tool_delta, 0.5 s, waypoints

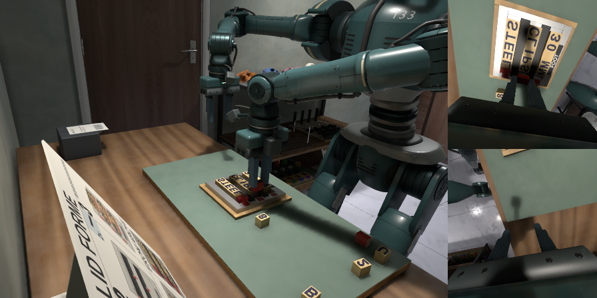R -5 280 920, 0 100 0, -84 0 -54, 50. L 92 339 637, 1 100 0, 84 -1 55, 23. Base. Camera 423, 1 39 92, 100 -4 0

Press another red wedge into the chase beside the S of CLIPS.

R500500500 L501500503501501501491
